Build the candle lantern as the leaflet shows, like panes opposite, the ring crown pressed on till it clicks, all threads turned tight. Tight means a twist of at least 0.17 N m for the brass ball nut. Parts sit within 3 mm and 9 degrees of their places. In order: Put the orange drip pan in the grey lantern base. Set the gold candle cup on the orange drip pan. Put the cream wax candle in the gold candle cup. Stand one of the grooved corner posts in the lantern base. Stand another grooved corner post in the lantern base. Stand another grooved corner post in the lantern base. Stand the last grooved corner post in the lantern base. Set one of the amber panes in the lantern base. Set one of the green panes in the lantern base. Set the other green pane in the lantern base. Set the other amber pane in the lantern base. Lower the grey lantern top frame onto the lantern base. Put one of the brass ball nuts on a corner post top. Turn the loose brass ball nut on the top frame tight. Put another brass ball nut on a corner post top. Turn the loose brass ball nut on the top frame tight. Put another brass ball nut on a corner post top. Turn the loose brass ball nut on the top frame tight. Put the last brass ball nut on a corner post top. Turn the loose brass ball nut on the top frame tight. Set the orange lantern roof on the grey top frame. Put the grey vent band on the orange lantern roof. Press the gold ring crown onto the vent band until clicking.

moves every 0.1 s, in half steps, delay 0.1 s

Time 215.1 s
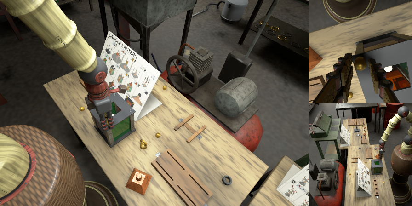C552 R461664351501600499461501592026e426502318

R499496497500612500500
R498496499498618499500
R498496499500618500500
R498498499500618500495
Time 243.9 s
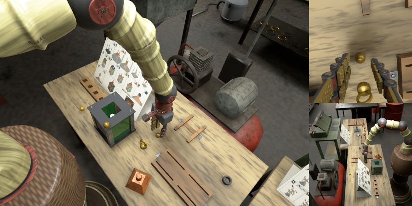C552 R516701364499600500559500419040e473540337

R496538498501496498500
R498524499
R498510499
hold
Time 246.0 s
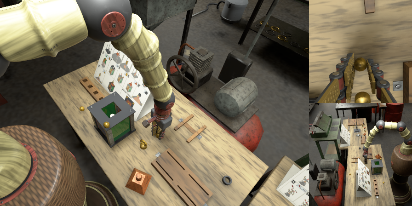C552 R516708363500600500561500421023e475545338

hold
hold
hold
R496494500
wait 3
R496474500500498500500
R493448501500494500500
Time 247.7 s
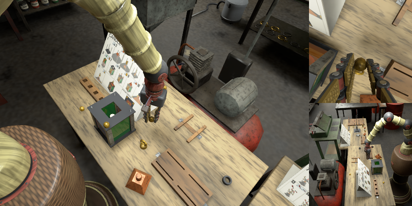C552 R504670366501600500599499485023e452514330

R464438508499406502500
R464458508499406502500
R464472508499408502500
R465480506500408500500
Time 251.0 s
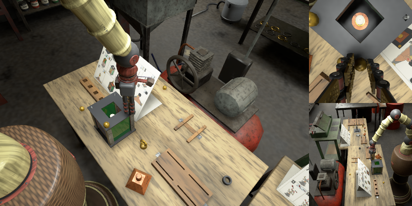C552 R483664370501600500504500600023e439508330

R499498497500614500500
R499498497500614500500
R499498497500616500500
R499498497498616499500
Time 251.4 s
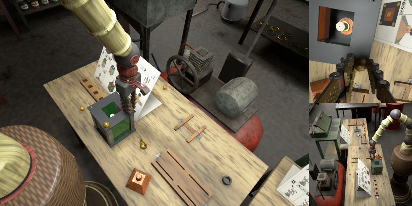C552 R483664370500600500573500568023e439508330

R499498497498616499500
R499498497500614500500
R499498497500614500500
R499498497500616500500
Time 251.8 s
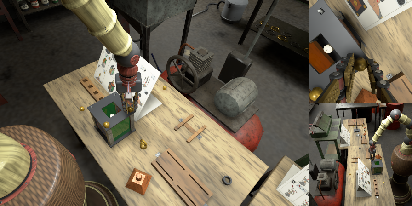C552 R483664370500600499600500495023e440508330

R499498497500616500500
R499498497500616500500
R499498497498614499500
R499498497498614499500
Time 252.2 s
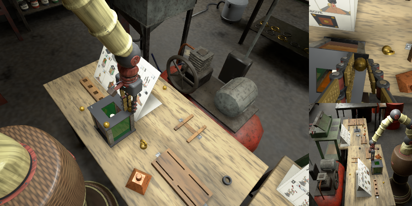C552 R483664370499600500565500424023e440508330

R498498499498616499500
R499498497500616500500
R499498497500614500500
R499498497500614500500
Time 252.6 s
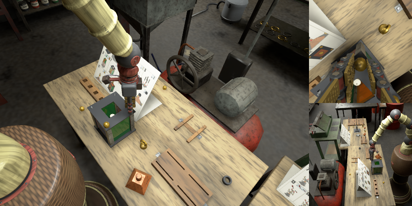C552 R483664370499600500490500400023e440508329

R499498497498616499500
R499498497498616499500
R499498497498616499500
R499498497500616500500
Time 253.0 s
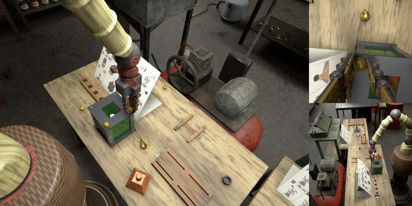C552 R483664370500600500421500438023e440508329

R499498497500616500500
R499498497500614500500
R499498497498614499500
R499498497498608499500
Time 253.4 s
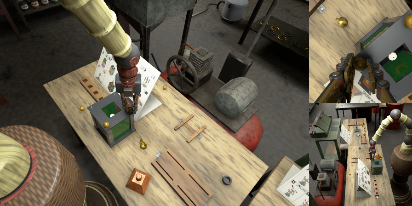C552 R483664370500600501401500514023e439508329

R499498497500570500500
R499498497500530500500
hold
hold
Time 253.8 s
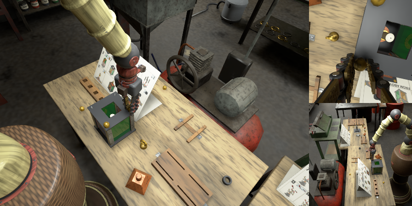C552 R483664370500600501415500553023e439508329

hold
R499498497500496500510
R499498497500486500508
R499498497500450500500
R499498497500412500500
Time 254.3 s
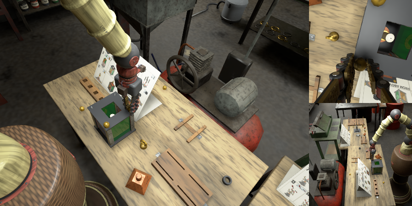C552 R483664370500600501412500547023e439508329

R499498497500388500500
R501496498500384500500
R501496498502384501500
R500496500502384501500
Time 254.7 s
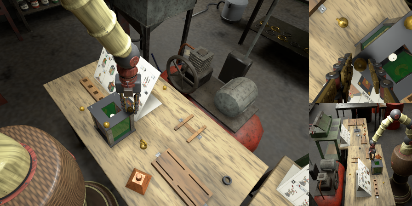C552 R483664370500600500404500473031e440508329

R499498497502382501500
R499498497500382500500
R499498497500384500500
R498496499500384500500
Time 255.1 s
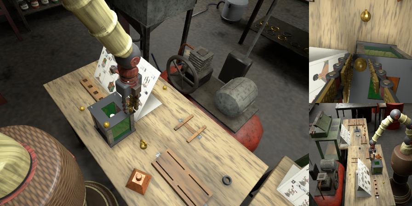C552 R483664370499600500454500411031e440508330

R499496497502384501500
R499496497502384501500
R499498497500384500500
R499498497500382500500
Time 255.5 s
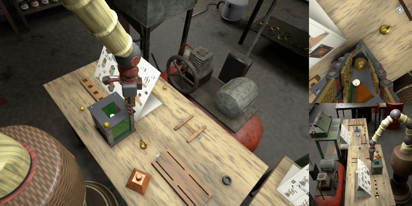C552 R483664370499600500533500406031e440508330

R499498497500382500500
R499496497502384501500
R498496499502384501500
R498496499500384500500
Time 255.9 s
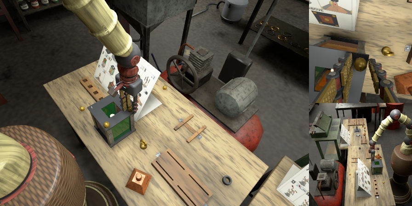C552 R483664370499600499591500460031e440508330

R501498498501384498500
R499498497502384501500
R499496497502382501500
R499496497500382500500
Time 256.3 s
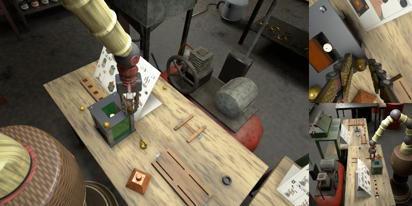C552 R483664370500600499592501539031e439508330

R499498497501384498500
R498498499500384500500
R498496499500384500500
R500496500502384501500
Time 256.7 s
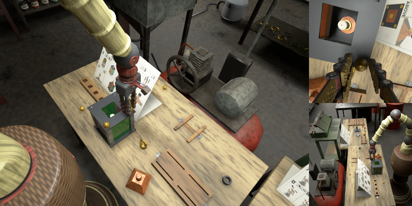C552 R483664370501600499534500594031e439508330

R499498497502384501500
R499498497502390501489
R499498497500426500500
R499496497500472500500
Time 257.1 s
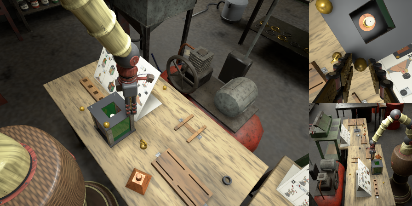C552 R483664370500600500459500591031e439508330

R499496497500536500500
R499496497500586500500
R501498498500612500500
R499498497498618499500
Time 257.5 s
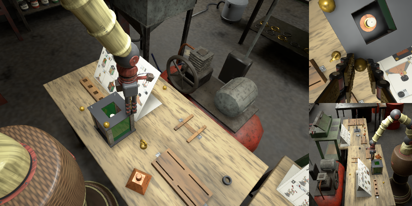C552 R483664370500600500489500599023e439508330

R499498497498618499495
R499498497498618499500
R500498496500618500500
R499498497500618500500
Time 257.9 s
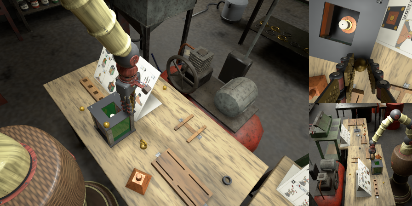C552 R483664370500600499566500575023e439508330

R499498497500618500500
R499498497498618499500
R499498497500618500500
R499498497500618500500
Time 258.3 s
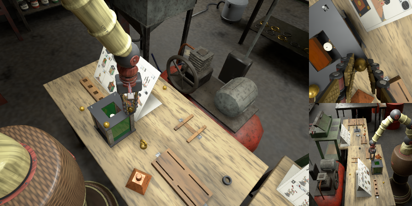C552 R483664370500600499600500503023e439508330

R499498497500618500500
R499498497500618500500
R499498497500618500500
R498498499500618500500
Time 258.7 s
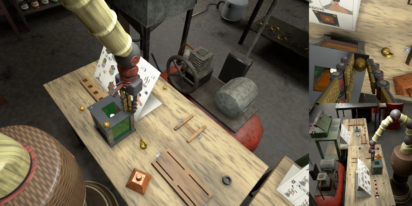C552 R483664370500600500570500428023e440508330

R498498499500618500500
R498498499500618500500
R498498499500618500500
R498498499500618500500
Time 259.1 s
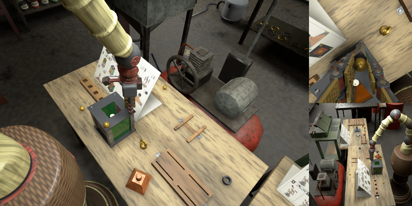C552 R483664370499600500495500400023e440508330

R498498499500618500500
R498498499500618500500
R498498499500618500500
R500498500498618499500
